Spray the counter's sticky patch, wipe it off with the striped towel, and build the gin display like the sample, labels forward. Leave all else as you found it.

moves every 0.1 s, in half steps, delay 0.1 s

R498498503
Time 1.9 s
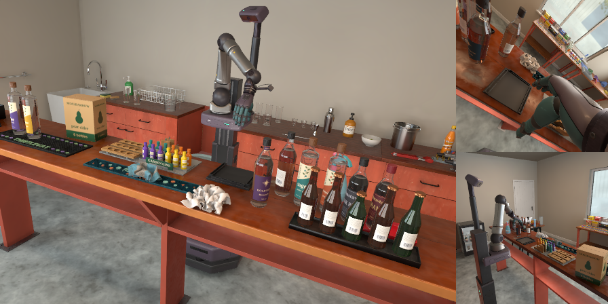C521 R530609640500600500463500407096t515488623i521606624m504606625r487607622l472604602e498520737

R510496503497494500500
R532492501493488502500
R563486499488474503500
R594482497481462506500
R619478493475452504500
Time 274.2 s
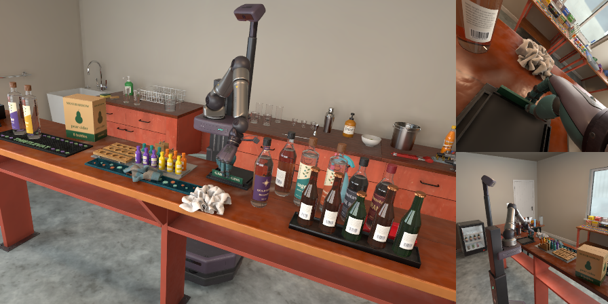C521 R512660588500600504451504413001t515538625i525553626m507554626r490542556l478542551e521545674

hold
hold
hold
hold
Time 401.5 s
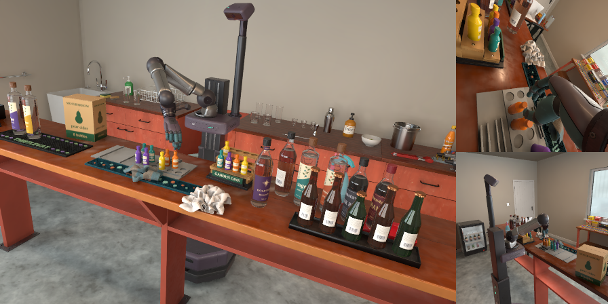C521 R447640616500600500544500410027t515526625i524568625m507568626r490540566l478539560e401561718

R502498501
R503506500
R506520499
R504534498
R503540500
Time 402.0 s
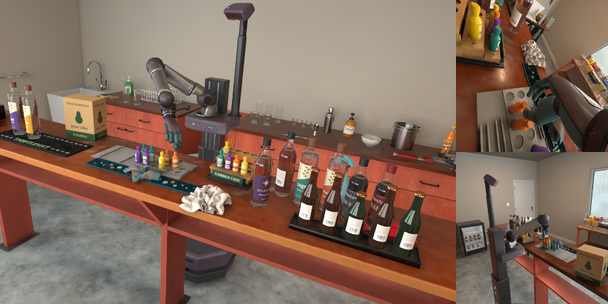C521 R447642616500600500544500410027t515526625i524568625m507568626r490540566l478539560e401561717

R502532501499500502500
R502520504
hold
hold
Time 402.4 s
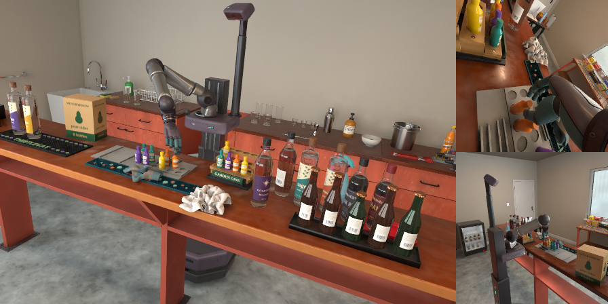C521 R447647616500600500544500410027t515526625i524568625m507568626r490540566l478539560e401562715

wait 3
R502498501
R504500501
hold
hold
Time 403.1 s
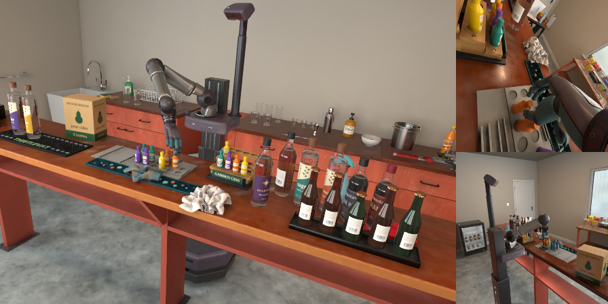C521 R448648616500600500544500410027t515526625i524568625m507568626r490540566l478539560e401562715

hold
R500498503
hold
Rt500507500i499495500m500494500
hold
Ri500494500m500494500
Rt500507500i500494500m500494500
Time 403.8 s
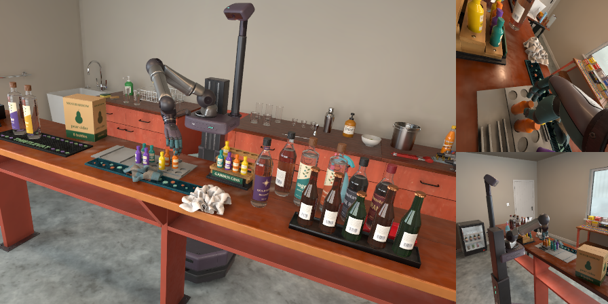C521 R448648616500600500544500410017t515531625i523564626m507563626r490540566l478539560e401561715

Rt500506500i500495500m500494500
Rt500502499i500494499m500496499
Ri500494500m500499499
Rt500507498i500499499m500496498
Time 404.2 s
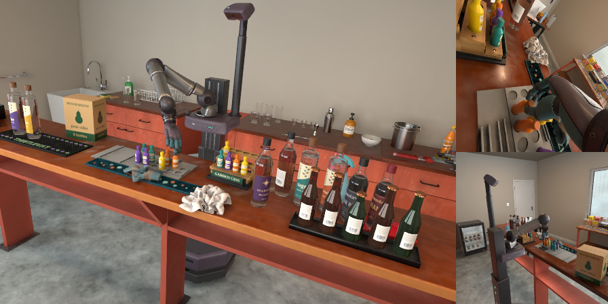C521 R448647616500600500544500410011t515533625i524558625m507560626r490540566l478539560e401561715

Rt501513497i499499499m499495498r500501499l501500498
Ri499499499r500500497
R502496501t500510497l501500497
R503482500500502500500t500509498i499496499m500494498r500500497
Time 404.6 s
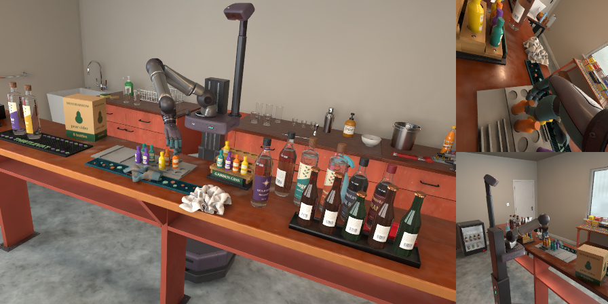C521 R448648616500600500544500410009t516535625i524559626m506560626r490540564l479539558e401561715

R509464494500504500500r500500497l500500498
R530444480500512500500r500500497l500500498
R553432465500522500500r500501497l500501498
R582418453500532500500t500510497l500501498e597402452
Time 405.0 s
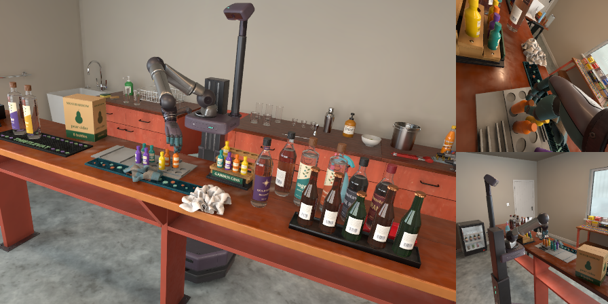C521 R450642614500600500541500409010t516535625i524559626m506560626r490540561l479539555e406555713

R601410450500540500500t500511496i499495498m500493497r500501498l500501498e624390450
R616402456500544500500r500501498l500501498e642390458
R622398466500548500500e651398467
R627398476500550500500l500501499e647412479
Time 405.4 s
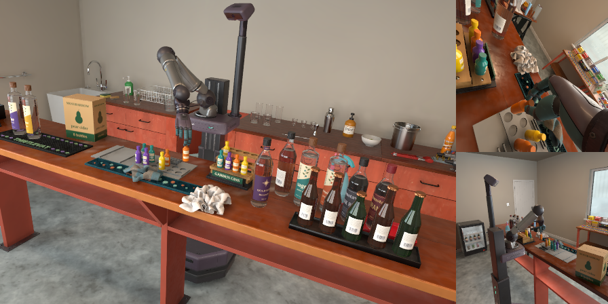C521 R466628606500600501520501402009t516535625i523558625m507560626r490541558l478541553e428537705

R628400485499552502500i500496499r499501499l500501499e638430485
R630408496497552500500
R632414506497554500500
R635428520498554499500
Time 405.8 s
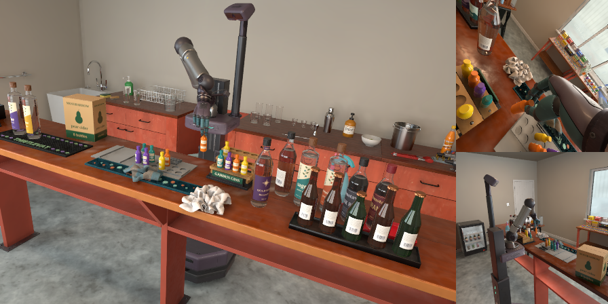C521 R487612603499600500491500400009t516535625i524558625m507560626r490542557l478542552e449527703

R635444530498554499500
R626480538500550500500e578504458
R612518543500546500500e567516445
R585566540500534500500
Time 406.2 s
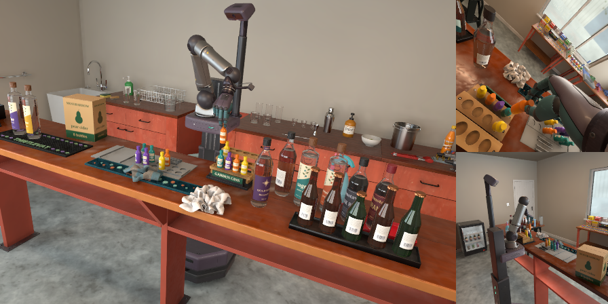C521 R509605607500600500462500408009t516535625i524558625m507560626r490542557l478542552e463526697

R558596533500524500500
R531598523
R514582515
R506548509
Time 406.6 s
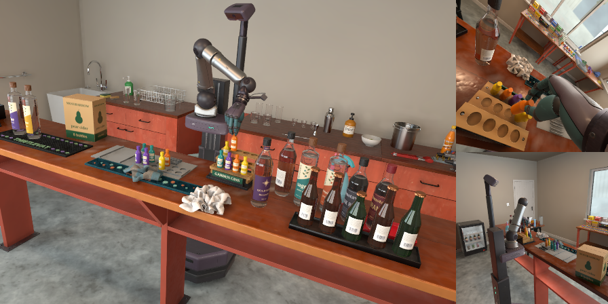C521 R519619612499600500450500414009t516535625i524558625m507560626r490542557l478542552e469530689

hold
hold
R498500503
hold
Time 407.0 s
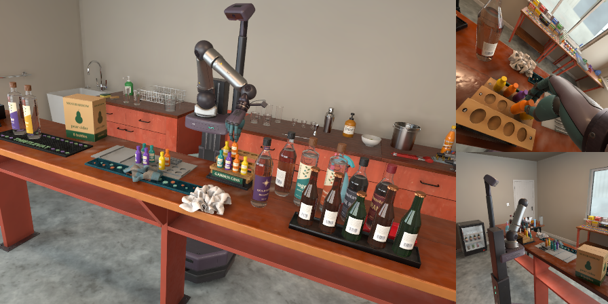C521 R519624612500600500450500414009t516535625i524558625m507560626r490542557l478542552e470531688

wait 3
R498496503
hold
hold
R496500505
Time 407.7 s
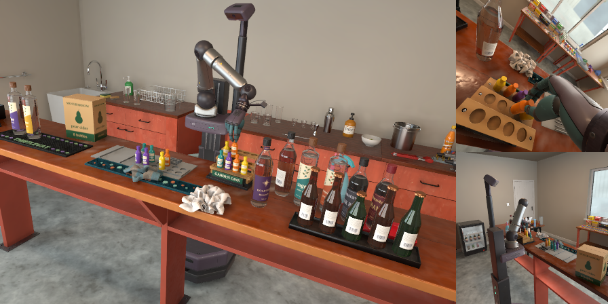C521 R519624612500600500450500414009t516535625i524558625m507560626r490542557l478542552e470531688

R496506505
R496510505498502499500
R498512503
R498512503
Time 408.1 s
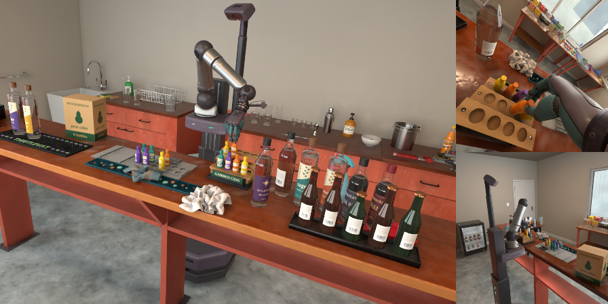C521 R519625612500600500449500414009t516535625i524558625m507560626r490542557l478542552e470531688

R498512503
R498512503
R498512503e495508489
R498512503
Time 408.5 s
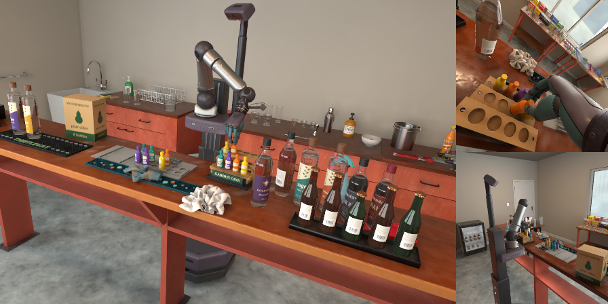C521 R519628612500600500449500414009t516535625i524558625m507560626r490542557l478542552e470532687

R498512503
R499510504
R499508504
hold
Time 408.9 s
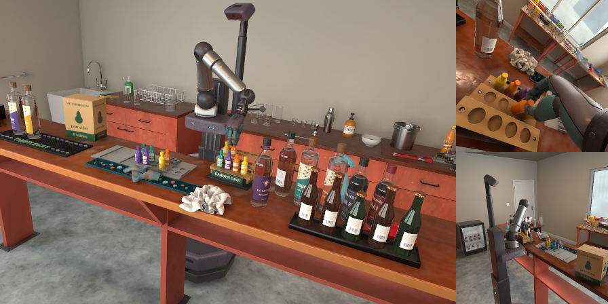C521 R518630612500600500449500414009t516535625i524558625m507560626r490542557l478542552e470533685

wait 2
Rt500510497
Rt500505499i499498499m500497499
R499494502t500499500i500501500m500501500
R496482502t500498500i500503500m500503500
